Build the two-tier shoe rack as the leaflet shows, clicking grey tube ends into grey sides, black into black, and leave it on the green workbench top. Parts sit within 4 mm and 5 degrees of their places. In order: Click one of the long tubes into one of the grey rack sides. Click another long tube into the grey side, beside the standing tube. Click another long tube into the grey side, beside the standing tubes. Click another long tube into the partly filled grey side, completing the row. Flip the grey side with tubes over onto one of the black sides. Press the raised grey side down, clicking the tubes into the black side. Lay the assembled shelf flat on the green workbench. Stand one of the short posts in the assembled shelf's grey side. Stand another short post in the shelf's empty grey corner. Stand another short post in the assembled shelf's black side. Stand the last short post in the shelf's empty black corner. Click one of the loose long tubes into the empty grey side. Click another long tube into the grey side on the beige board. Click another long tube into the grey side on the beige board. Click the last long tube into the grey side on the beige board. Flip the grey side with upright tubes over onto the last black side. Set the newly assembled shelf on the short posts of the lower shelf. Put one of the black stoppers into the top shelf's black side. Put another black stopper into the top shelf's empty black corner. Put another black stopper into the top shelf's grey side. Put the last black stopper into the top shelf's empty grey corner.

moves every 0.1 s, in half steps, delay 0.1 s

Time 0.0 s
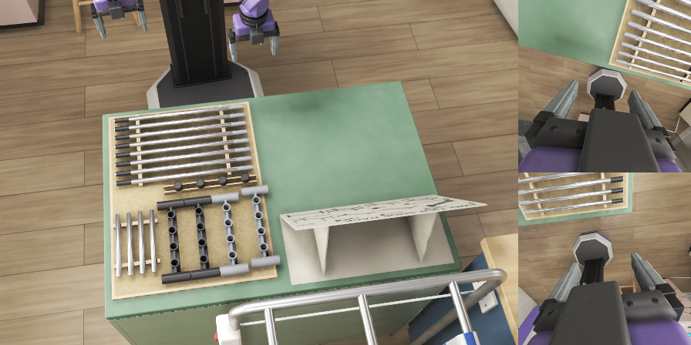C562 R413775502500600500402500478094e336726536 L496786492500600500402500478094e520698566

hold
B500500495
B500500482
B500500464
R496500500 L496500500 B500500446
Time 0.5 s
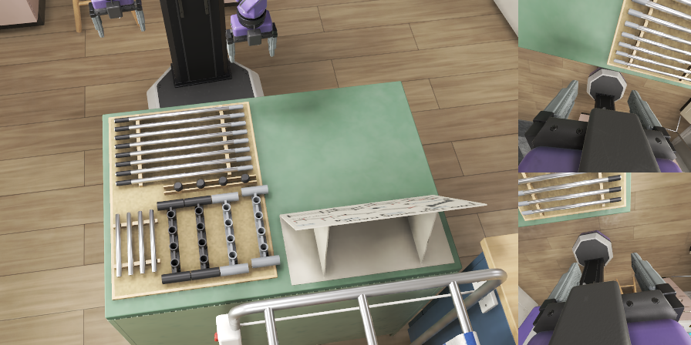C562 R409775503500600500402500483094e333726541 L492786489500600500402499482094e518698562

B500500434
R495500502 B500500427
B500500427
L500498500 B500500433
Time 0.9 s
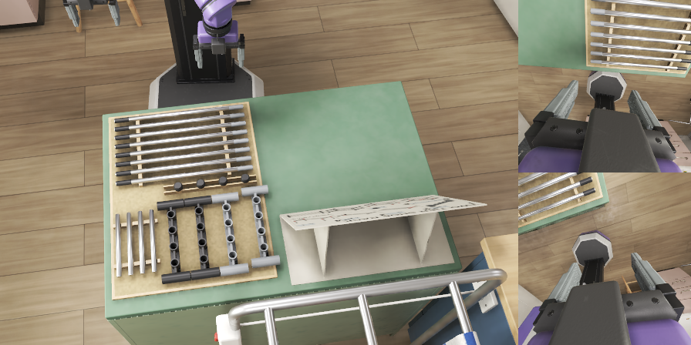C562 R390775512500600500400500501094e323726563 L469786483500600500400500501094e509698549

B500500444
B500500459
R503500499 L503500499 B500500477
L504502500 B503500497
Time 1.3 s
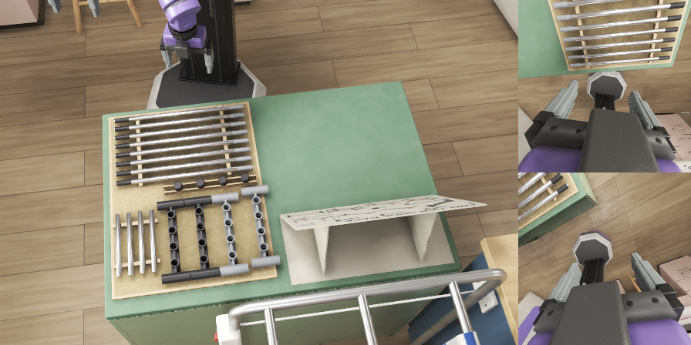C562 R379775520500600500401500514094e320726579 L453785481500600500401500514094e501698542

R505500498 B512500517
L505502498 B524501537
R504502491 L505502494 B536502553
B544503565
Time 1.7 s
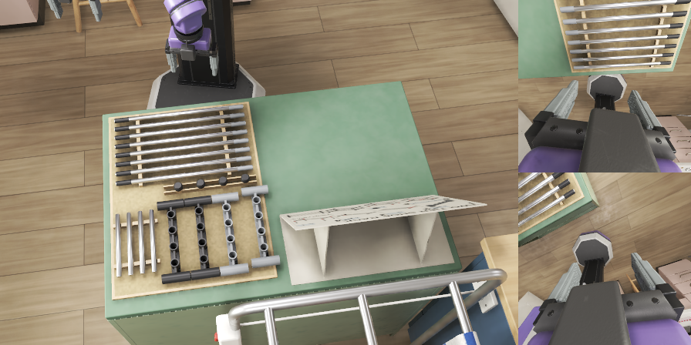C562 R386775507500600499400500505094e321726560 L463785475500600499400500505094e506698539

B550503571
R504500497 B551503573
L504500502 B548503569
B542502561
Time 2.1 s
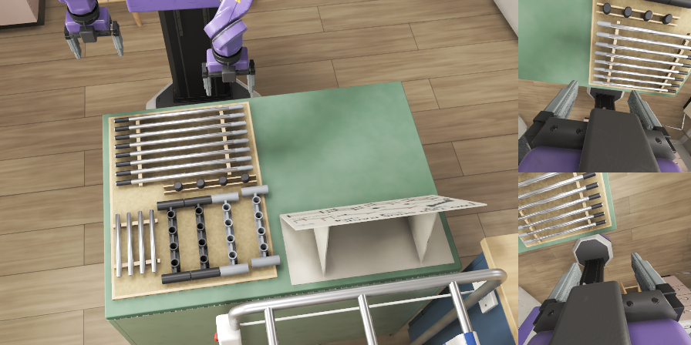C562 R405775477500600500401500486094e331726517 L487786460500600500401500486094e516698533

B533502547
R497498505 B521501530
L496496505
R494496508 L492494507
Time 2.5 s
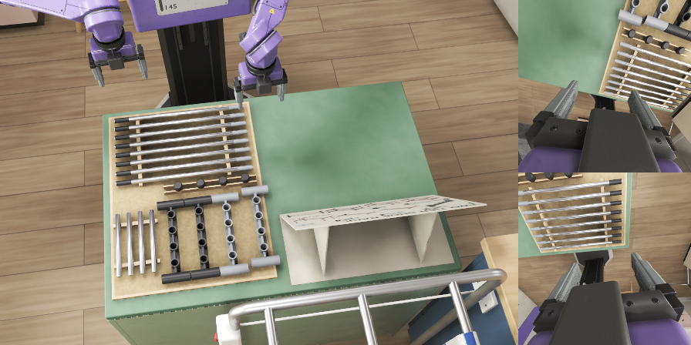C562 R417775463500600500403500477094e339726497 L501786455499600500403499476094e522698530

hold
L496498503
hold
hold
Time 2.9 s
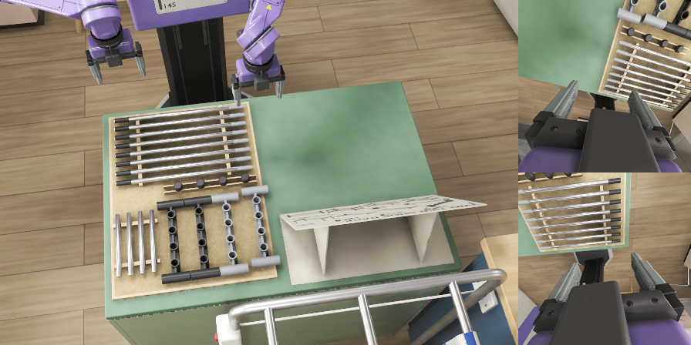C562 R416775465500600500403500477094e339726498 L499785456500600500403500477094e522698530

hold
hold
hold
hold
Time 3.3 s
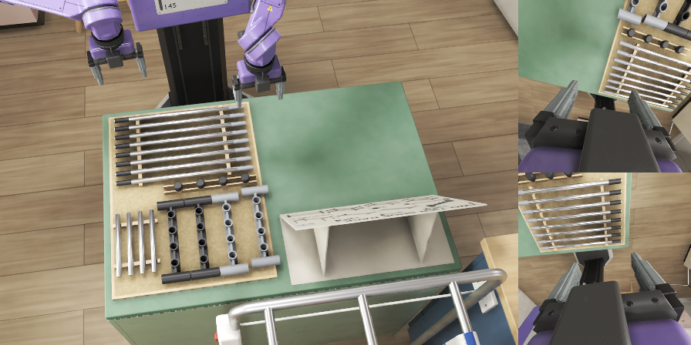C562 R416775465500600500403500477094e339726498 L499785456500600500403500477094e522698530

hold
R500502500 L500502500
R500512500e500512500 L500512500e500512500
R499526502e500528500 L499526502e500528500
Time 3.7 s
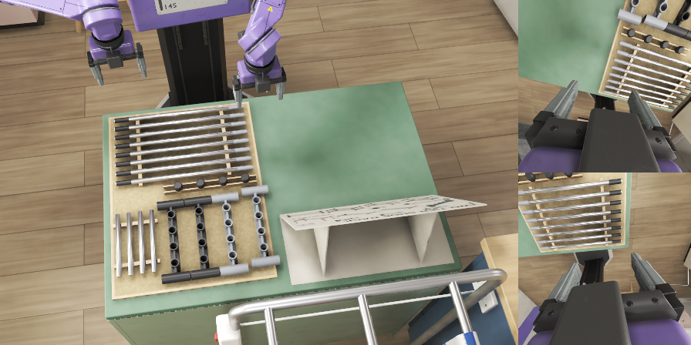C562 R416775465500600500403500477094e339726498 L499786456500600500403500477094e522698530

R500538500e500538500 L500538500e500540500
R501534498e500536500 L500534500e499536502
hold
hold
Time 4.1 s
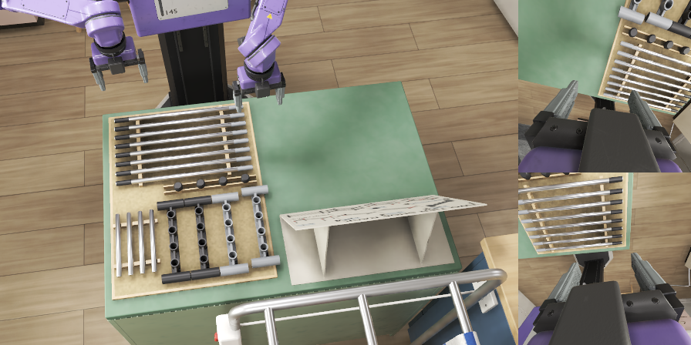C562 R416781464500600500403500477094e339732498 L499792456500600500403500477094e522704530

hold
hold
hold
R500502500 L501502498
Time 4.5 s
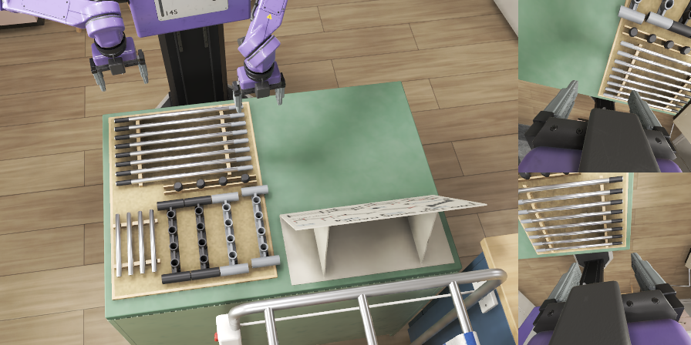C562 R416781465500600500403500477094e339732498 L499792456500600500403500477094e522704530

hold
hold
hold
R499506497499492502460 L504498511506504496460
R499514493498480504460 L509498522513512491460
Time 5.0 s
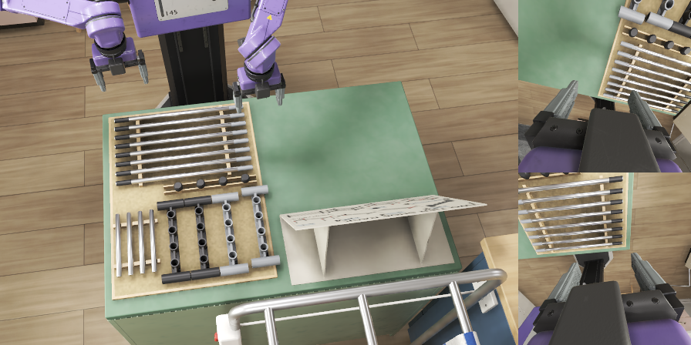C562 R416781465500600500403500477094e339732498 L499792456500600500403500477093e522704530

R499530488495460506460 L518496540525522481460
R497542483493444510475 L526494557534530472466
R496554476490432511500 L531490569544538464500
R496558471491426509500e498538472 L535488575550542462500
